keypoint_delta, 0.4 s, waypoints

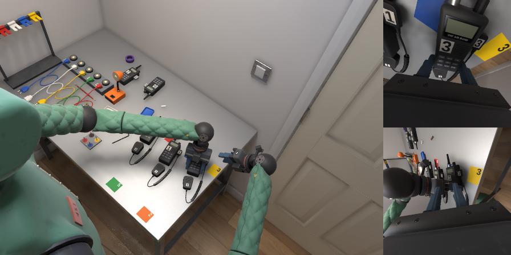R 235 1111 666, -62 62 48, 61 77 -20, 29. L 118 1225 669, -10 94 -33, 95 0 -30, 58. Base. Camera 1256, 7 80 59, 100 -9 0

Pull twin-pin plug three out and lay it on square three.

R483516513 L480493507524485491547508483 B500500500
